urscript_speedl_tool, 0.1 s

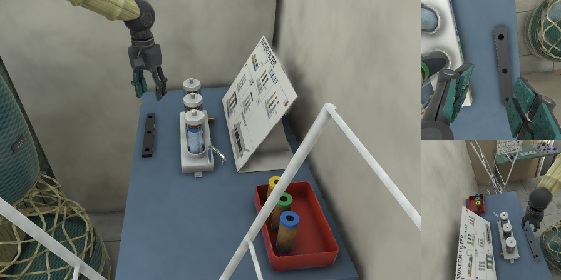R -198 522 895, 0 100 0, -94 0 34, 56. Camera 721, -2 63 78, 100 3 0

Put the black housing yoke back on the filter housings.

speedl(in_tool([-0.043, 0.102, 0.196, -0.03, -0.04, -0.66]), a=5)
rq_move(127)
